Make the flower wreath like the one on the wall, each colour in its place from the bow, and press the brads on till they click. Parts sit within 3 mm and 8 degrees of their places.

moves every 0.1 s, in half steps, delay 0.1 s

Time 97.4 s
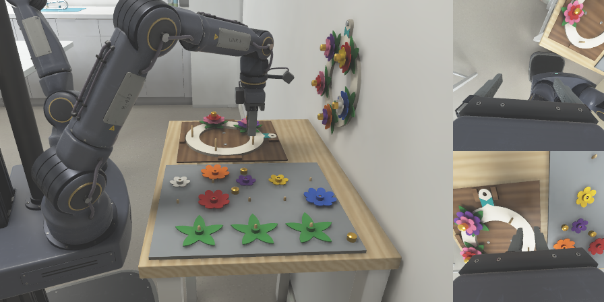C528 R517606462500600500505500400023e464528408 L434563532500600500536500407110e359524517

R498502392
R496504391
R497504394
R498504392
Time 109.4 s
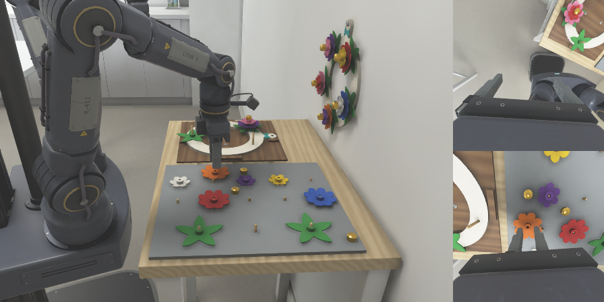C528 R494614436500600500522500402023e447521384 L434563532500600500536500407110e360524517

hold
hold
hold
R499498502
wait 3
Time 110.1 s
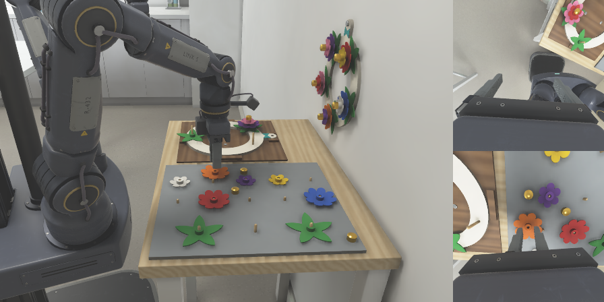C528 R494614437500600500522500402023e447521384 L434563532500600500536500407110e360524517

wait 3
R496512498
R496526498
R496530498
R498522499
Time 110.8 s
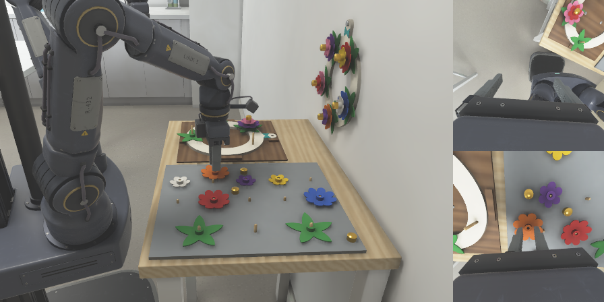C528 R493617437500600500522500402023e448521385 L434563532500600500536500407110e360524517

R499512497
hold
R499500497500500500492
hold
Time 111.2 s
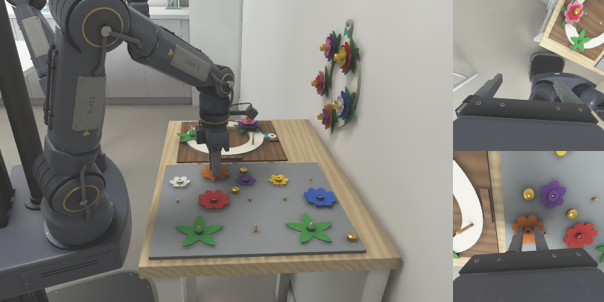C528 R493620437500600500522500402023e449521385 L434563532500600500536500407110e360524517

hold
hold
hold
R498500499
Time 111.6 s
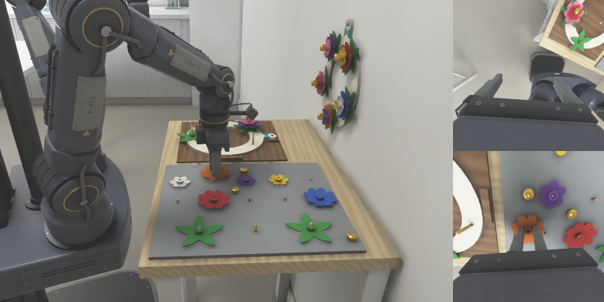C528 R493620437500600500522500402017e449521385 L434563532500600500536500407110e360524517

hold
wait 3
R498492499
R498482499
R500470500
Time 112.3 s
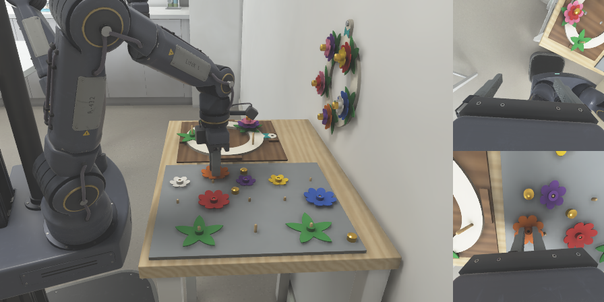C528 R493619437500600500522500402016e449521385 L434563532500600500536500407110e360524517

R497464501
R493462516500502500500
R485466533500504500500
R477470558500506500500
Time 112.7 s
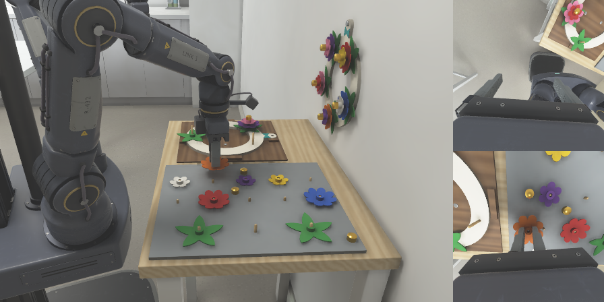C528 R493613438500600500521500402016e447521384 L434563531500600500536500407110e360524517

R471474575500506500500
R468480587500508500500
R466486588500508500500
R466490588502508501500
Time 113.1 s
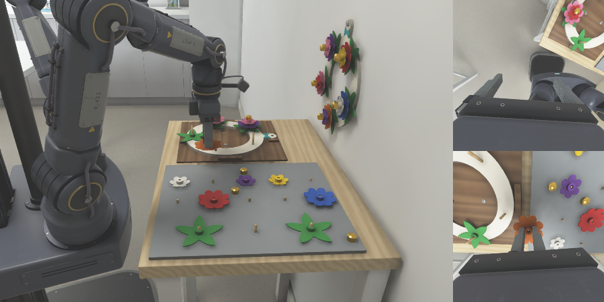C528 R488607453500600499516499401015e449521391 L434563532500600500536500407110e360524517

R465492589502508501500
R466496588500508500500
R466500586500506500500
R470502578503506499500
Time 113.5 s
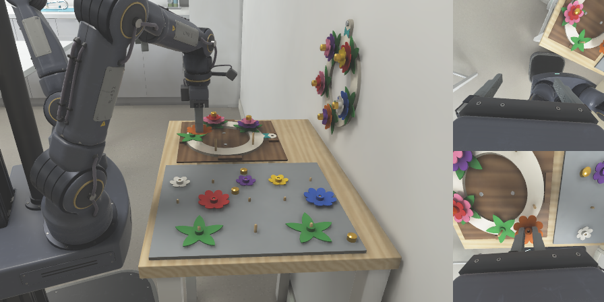C528 R481606472500600499510499401015e453522403 L434563532500600500536500407110e360524517

R473504565503506499500
R480504550
R487504529500502500500
R492502514
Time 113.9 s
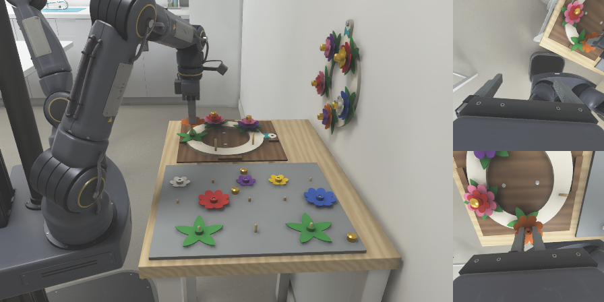C528 R476607486500600500507500400015e454524415 L434563532500600500536500407110e360524517

R497500503
hold
hold
hold
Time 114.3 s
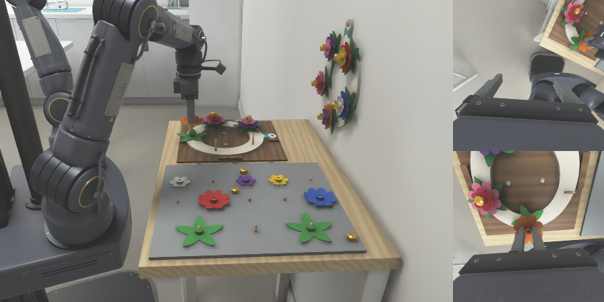C528 R475607489500600500506500400015e454525417 L434563532500600500536500407110e359524517

hold
R500498496
hold
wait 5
R497502497
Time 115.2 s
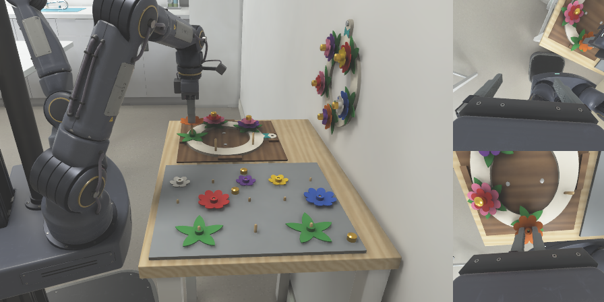C528 R475607488500600500506500400015e454524417 L434563532500600500536500407110e360524517

R497506497
R497514497
R499520497
R498528499
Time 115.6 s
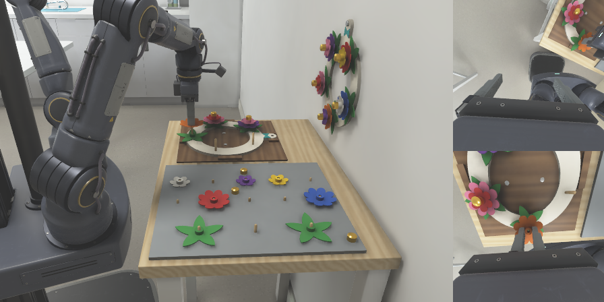C528 R475609488500600500506500400015e454525417 L434563532500600500536500407110e360524517

R498532499
R499526497
R499516497500502500508
hold
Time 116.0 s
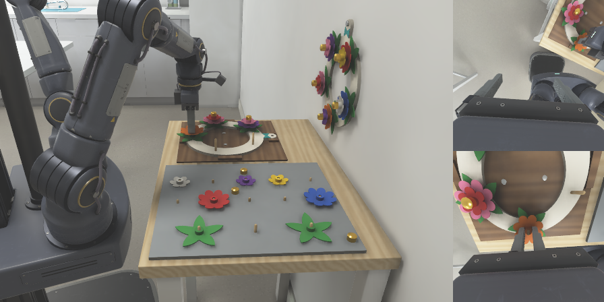C528 R475615488500600500506500400015e456526419 L434563532500600500536500407110e360524517

hold
hold
hold
hold
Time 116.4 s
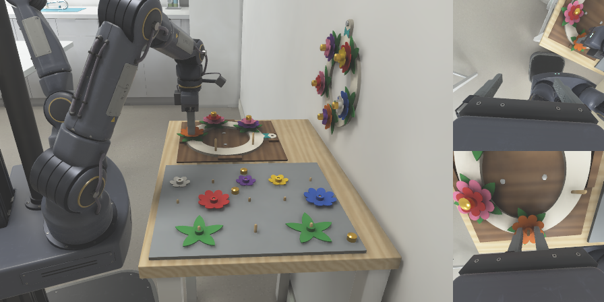C528 R475616488500600500505500400023e456526419 L434563532500600500536500407110e359524517

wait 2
R499490497
R499478497
R499466497
R501462494
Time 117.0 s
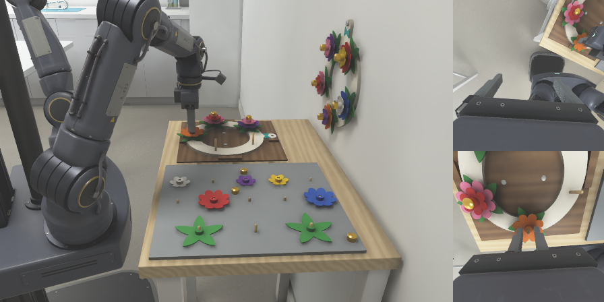C528 R475613488500600500505500400023e455525418 L434563532500600500536500407110e360524517

R512470477
R527480453
R543490427
R553494410
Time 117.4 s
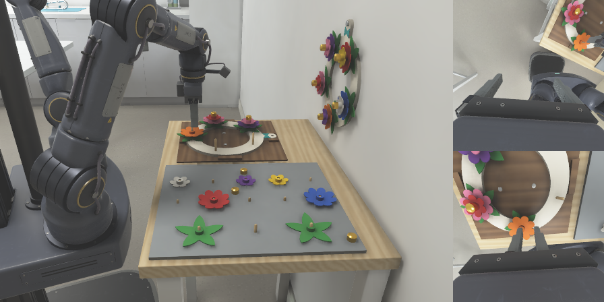C528 R479608482500600500505500400023e454524413 L434563532500600500536500407110e360524517

R558496403
R561500402
R562502400
R559504401
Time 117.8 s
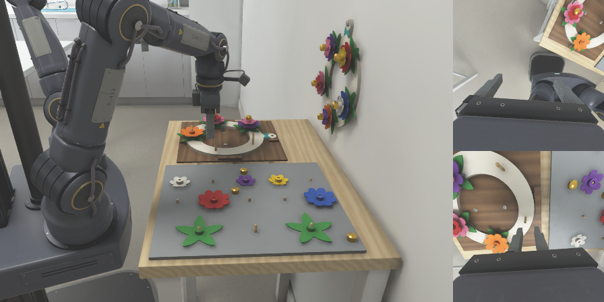C528 R491607462500600500505500400023e454522400 L434563532500600500536500407110e360524517

R559506401
R557508405
R556512409
R551512413
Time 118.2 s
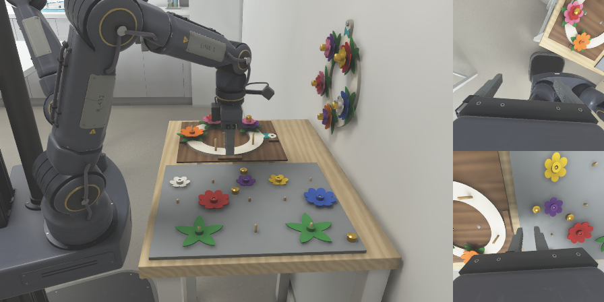C528 R504609441500600500505500400023e453522390 L434563532500600500536500407110e360524517

R542512429
R530512448
R514514473
R504514491
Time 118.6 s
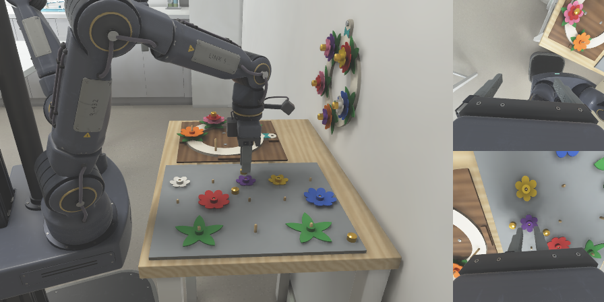C528 R512612428500600500505500400023e453523386 L434563531500600500536500407110e360524517

R498510499
hold
hold
hold
hold
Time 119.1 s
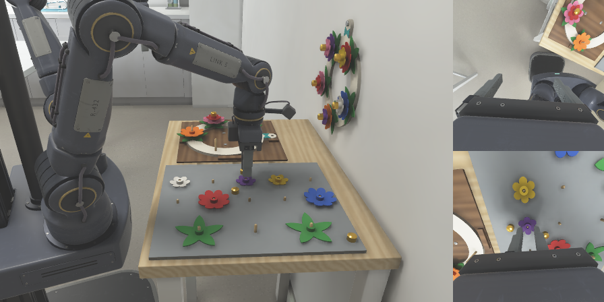C528 R512614428500600500505500400023e454523386 L434563532500600500536500407110e360524517

hold
R497498501
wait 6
R498514499
R498530499
